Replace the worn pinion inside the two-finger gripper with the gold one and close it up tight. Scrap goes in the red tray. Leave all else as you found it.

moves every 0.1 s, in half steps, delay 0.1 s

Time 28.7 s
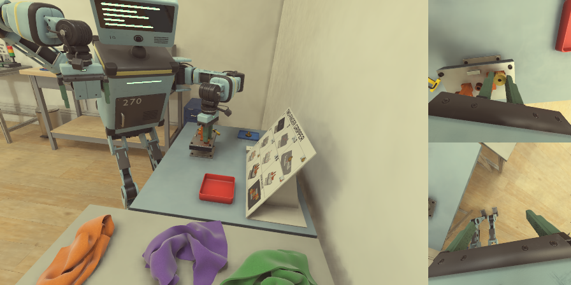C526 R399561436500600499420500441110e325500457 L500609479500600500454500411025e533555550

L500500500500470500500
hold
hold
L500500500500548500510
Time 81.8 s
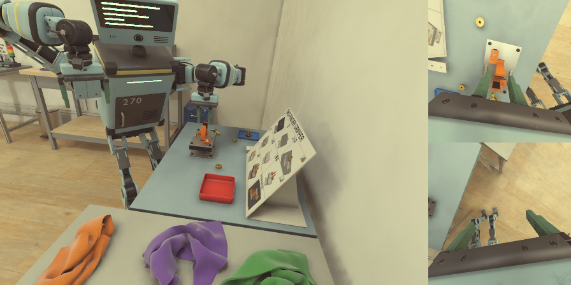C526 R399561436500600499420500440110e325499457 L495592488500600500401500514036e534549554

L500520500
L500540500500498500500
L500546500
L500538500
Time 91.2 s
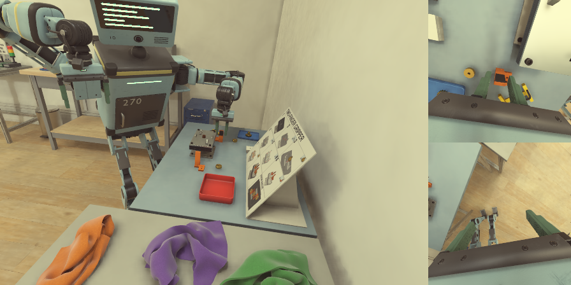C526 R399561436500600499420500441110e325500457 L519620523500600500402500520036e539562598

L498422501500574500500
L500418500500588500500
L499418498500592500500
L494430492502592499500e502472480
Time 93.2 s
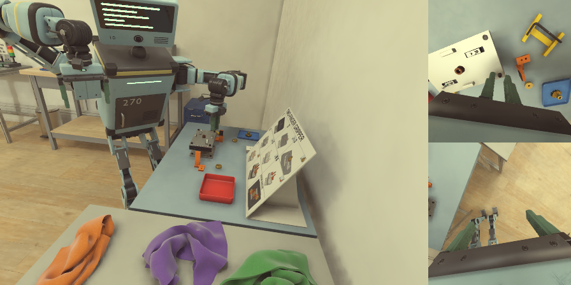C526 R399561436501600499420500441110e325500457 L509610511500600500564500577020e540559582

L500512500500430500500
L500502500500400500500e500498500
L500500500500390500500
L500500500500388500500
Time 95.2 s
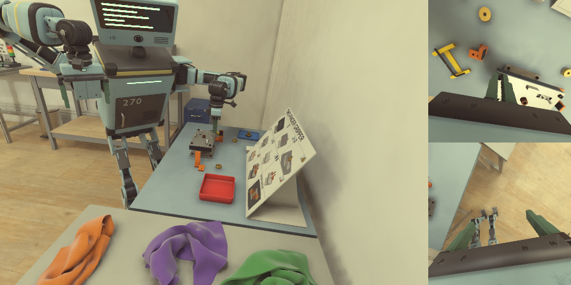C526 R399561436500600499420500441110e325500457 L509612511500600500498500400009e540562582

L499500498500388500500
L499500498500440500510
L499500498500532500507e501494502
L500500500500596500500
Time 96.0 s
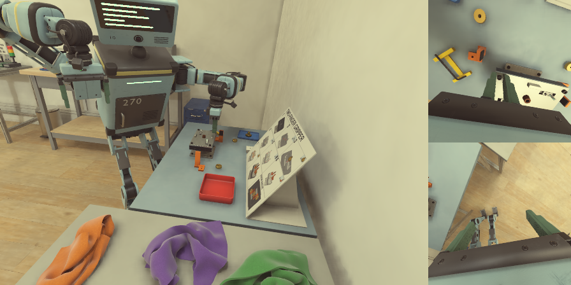C526 R399561436501600499420500441110e325500457 L509612511500600500477500403016e540562582

L500502500500618500500
L500500500500618500500e501496502
L500498500500616500500
L500498500500618500500
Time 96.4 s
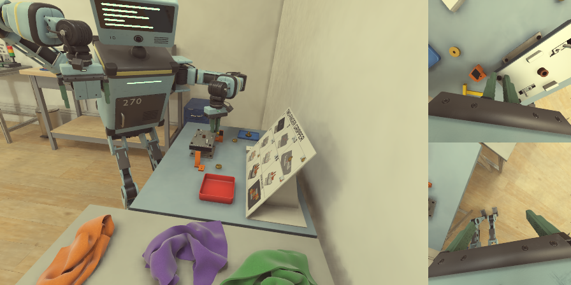C526 R399561436500600499420500441110e325500457 L509612511500600500410500456016e540562582

L500500500500616500500e500496500
L500502500500618500500
L500500500500618500500
L500500500500618500500
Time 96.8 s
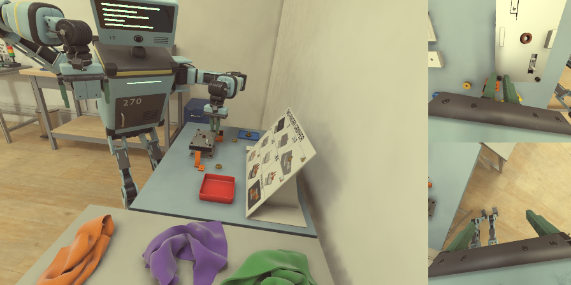C526 R399561436501600499420500441110e325500457 L509612511500600500405500531016e540561582

L500500500499618498500e500494500
L500500500499618498500
L500500500500618500500
L500500500500616500500
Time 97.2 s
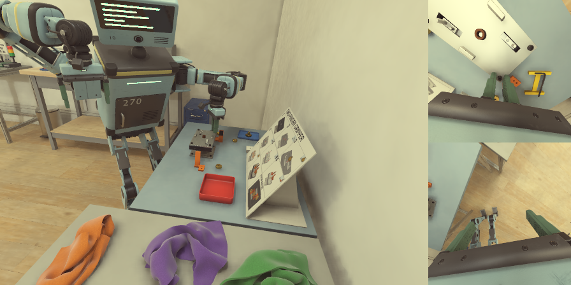C526 R399561436501600499420500441110e325500457 L509612511500600500475500597016e540561582

L500500500500616500500e500494500
L501500502500618500500
L500500500499618498500
L500502500499618498500
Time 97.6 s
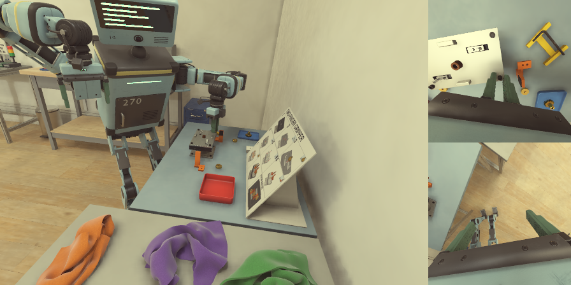C526 R399561436501600499420500441110e325500457 L509612511500600500558500581016e540560582

L500500500500618500500e501496502
L500500500500616500500
L500500500500618500500
L500500500500566500484
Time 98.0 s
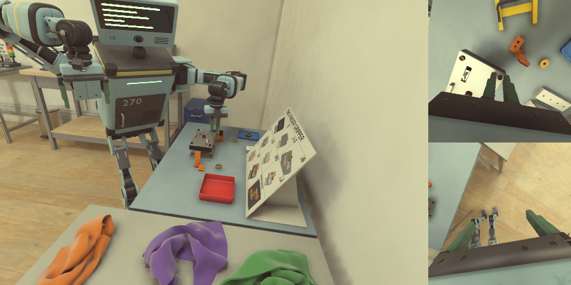C526 R399561436500600499420500441110e325500457 L509612511500600500600500506016e540560582

L500500500500470500500
L500500500500404500500e500494500
L500500500500384500500
L500500500500382500500
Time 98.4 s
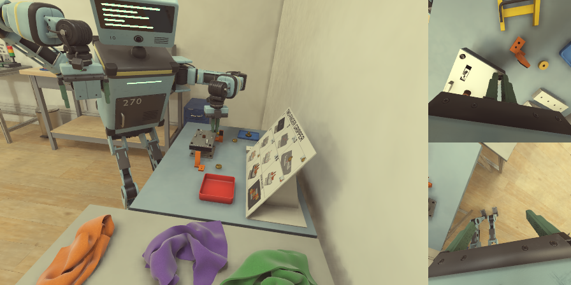C526 R399561436501600499420500440110e325500457 L509612511500600500595500532009e540561582

L500500500500382500500
L500500500500382500500e500498500
L500500500500384500500
L500500500500382500500
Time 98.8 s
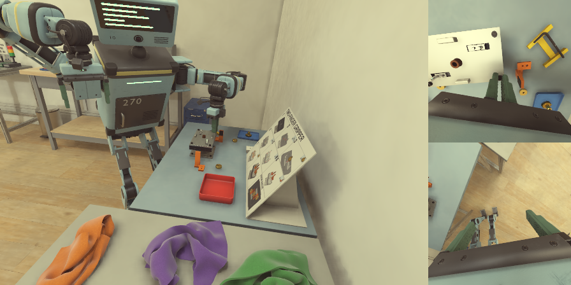C526 R399561436501600499420500441110e325500457 L509612511500600500535500594009e540561582

L499500498500382500500e500500497
L499500498500382500500
L499500498500382500500
L499500498498382501500e501498504
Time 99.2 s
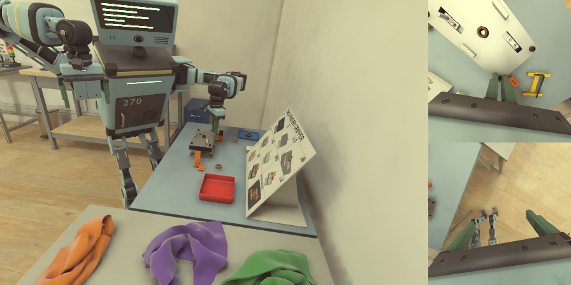C526 R399561436500600499420500441110e325500457 L509612511500600500449500586009e540561582

L499500498498382501500
L499500498500384500500
L499500498500384500500
L499500498498382501500e499498498
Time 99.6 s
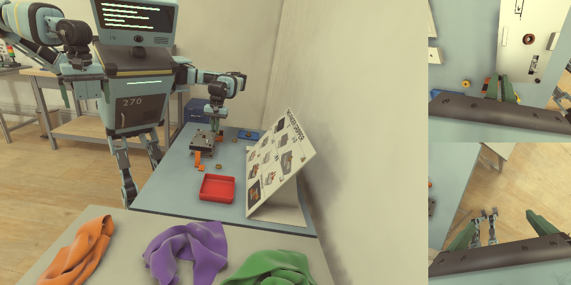C526 R399561436501600499420500441110e325500457 L509612511500600500404500526009e540561582

L499500498498384501500
L499500498498382501500
L499500498500382500500
L499500498500382500500e501496502
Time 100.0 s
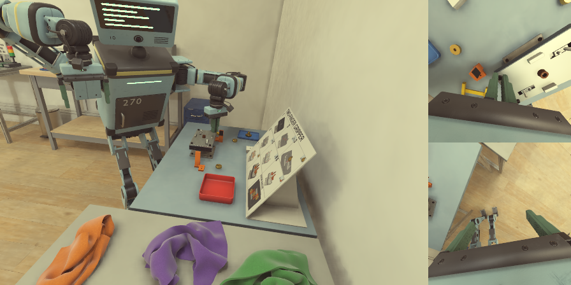C526 R399561436501600499420500441110e325500457 L509612511500600500426500433009e540562582

L500500500498382501500
L500500500498382501500
L500500500500382500500
L500500500500382500500e500500500
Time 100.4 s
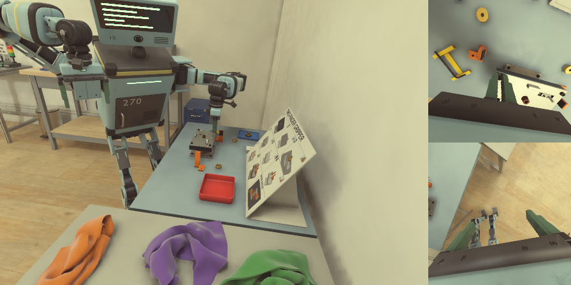C526 R399561436501600499420500441110e325500457 L509612511500600500505500400009e540562582

L500500500500382500500
L500500500500408500500
L500500500500458500500
L500500500500488500500
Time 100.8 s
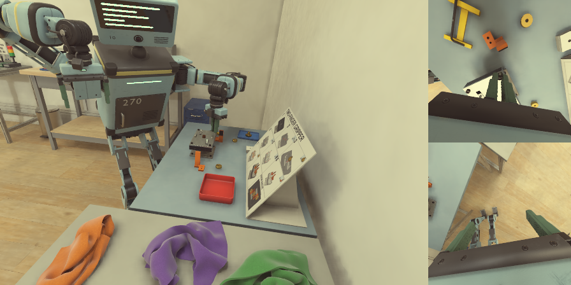C526 R399561436501600499420500441110e325500457 L509612511500600500570500429009e540562582

hold
hold
L500500500500550500510e501494502
L500500500500600500507
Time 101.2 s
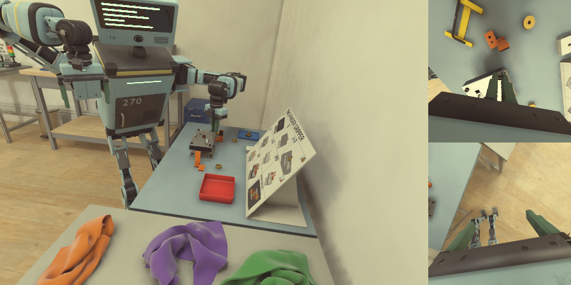C526 R399561436500600499420500441110e325500457 L509612511500600500568500427009e540562582

L500500500500616500500
L500500500500616500500e500496500
L500500500500618500500
L500500500500618500500
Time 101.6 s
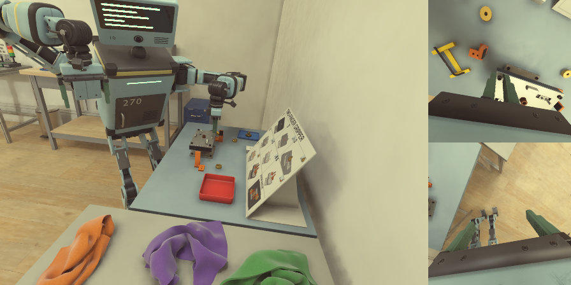C526 R399561436501600499420500441110e325500457 L509612511500600500489500401016e540562582

L500500500500618500500
L500500500500618500500e500496500
L500500500500618500500
L500500500500618500500
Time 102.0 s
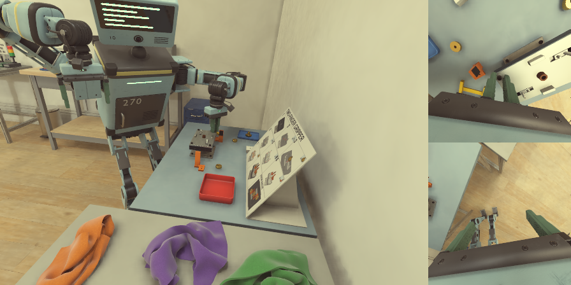C526 R399561436501600499420500441110e325500457 L509612511500600500416500446016e540562582

L500500500500618500500e500498500
L500500500500618500500
L500500500500618500500
L500502500499618498500e500496500
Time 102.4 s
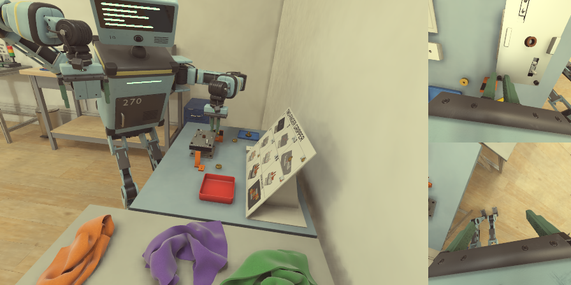C526 R399561436501600499420500441110e325500457 L509612511499600500402500520016e540561582

L500500500499618498500
L500500500500618500500
L500500500500618500500
L500500500500618500500e501494502
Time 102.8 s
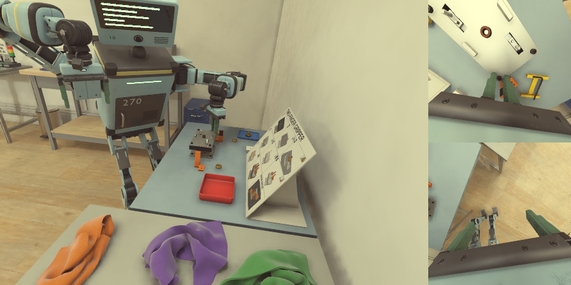C526 R399561436501600499420500441110e325500457 L509612511499600500464500593016e540561582

L500500500500616500500
L500500500499616498500
L500500500499618498500
L500500500500620500500e500496500
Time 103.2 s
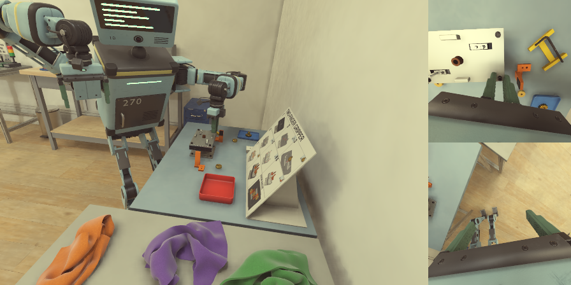C526 R399561436501600499420500441110e325500457 L509612511500600500550500587016e540561582

L500500500500618500500
L502500499500618500500
L500500500500618500500e500498500
L500500500499600498484
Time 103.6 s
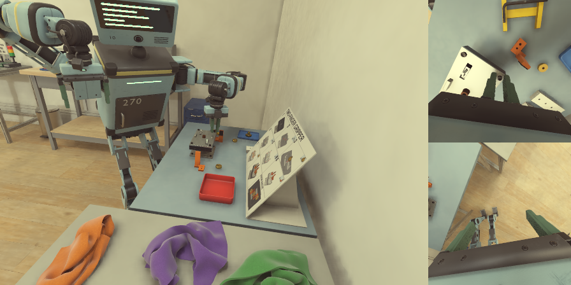C526 R399561436501600499420500441110e325500457 L509612511500600500599500516016e540561582

L500500500499518498500
L500500500500432500500
L500500500501392502500e501498502
L500500500500382500500
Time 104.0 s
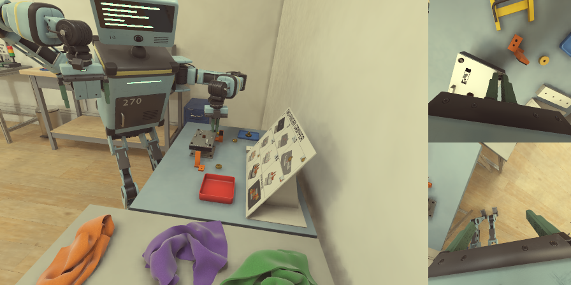C526 R399561436500600499420500441110e325500457 L509612511500600500599500511008e540561582

L500500500500382500500
L498500501500382500500
L498500501500382500500e501496502
L497500500500382500500
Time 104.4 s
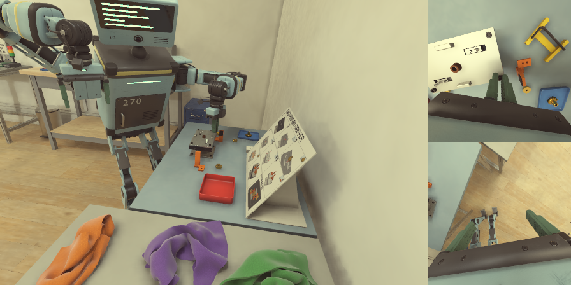C526 R399561436500600499420500441110e325500457 L509612511500600500545500589008e540561582

L497500500500384500500
L499500498498382501500
L499500498498384501500e501498504
L499500498498384501500
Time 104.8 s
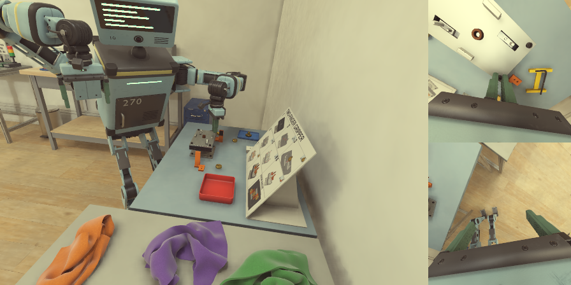C526 R399561436501600499420500440110e325500457 L509612511500600500459500591008e540561582

L499500498498382501500
L499500498498380501500
L499500498498382501500e499500498
L499500498500384500500
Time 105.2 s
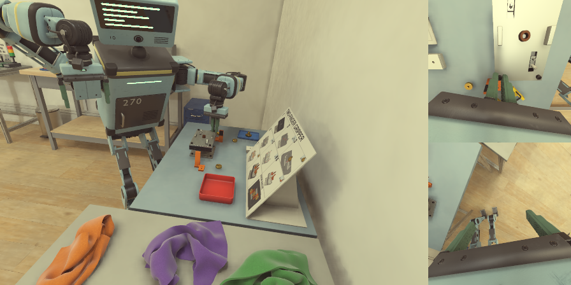C526 R399561436501600499420500441110e325500457 L509612511500600500403500526008e540562582

L499500498500384500500e501496502
L500500497498384501500
L500500497498382501500
L500500497498382501500
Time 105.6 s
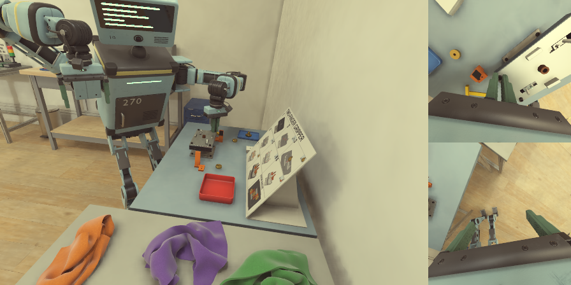C526 R399561436501600499420500441110e325500457 L509612511500600500413500451008e540561582

L500500497500382500500e501500502
L502500499500382500500
L502500499499382498500
L502500499499382498500e500498500
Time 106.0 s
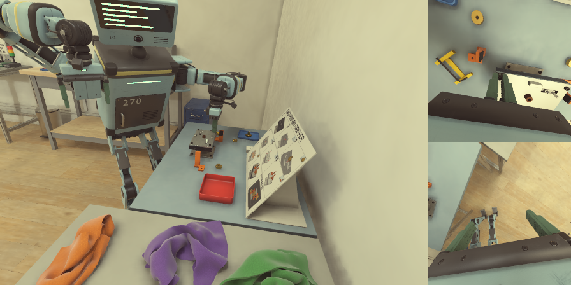C526 R399561436501600499420500441110e325500457 L509612511500600500494500400008e540562582

L502500499500382500500
L502500499500398500510
L500500500499482498508
L500500500500570500500e501496502
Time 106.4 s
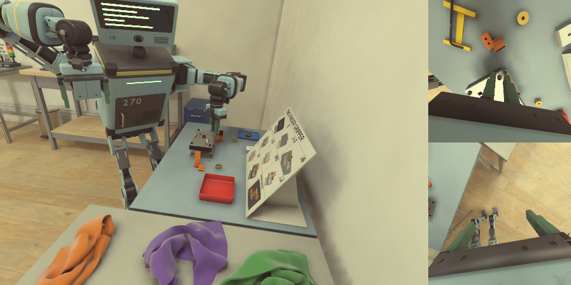C526 R399561436501600499420500441110e325500457 L509612511500600500563500422018e540562582

L500500500500610500500
L500500500500616500500
L500500500500618500500e501496504
L500500500500616500500
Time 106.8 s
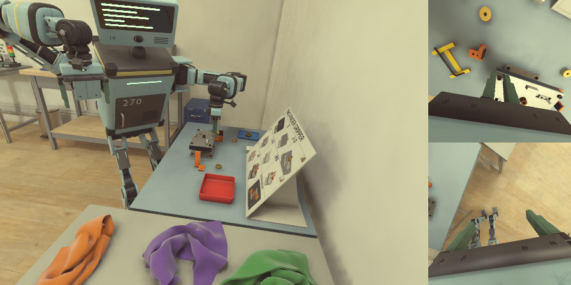C526 R399561436501600499420500441110e325500457 L509612511500600500488500401016e540562582

L500500500500618500500
L500502500500618500500
L500500500500618500500e500496500
L500500500500618500500
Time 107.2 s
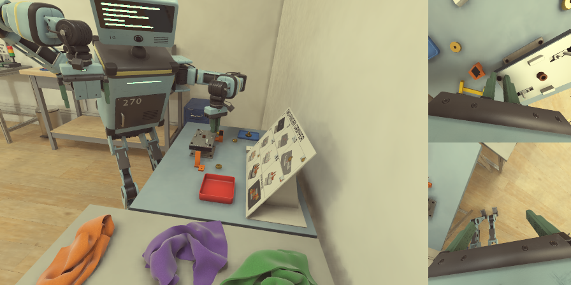C526 R399561436500600499420500441110e325500457 L509612511500600500416500446016e540562582

L500500500500618500500
L500500500502618499500e500496497
L500500500500618500500
L500500500500616500500
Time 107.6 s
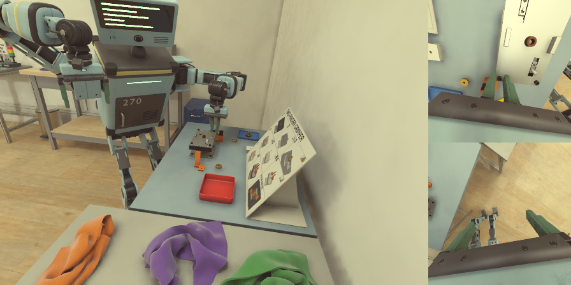C526 R399561436501600499420500441110e325500457 L509612511500600500405500532016e540561582

L500500500500616500500
L500500500500618500500e501496502
L500500500500618500500
L500500500499618498500
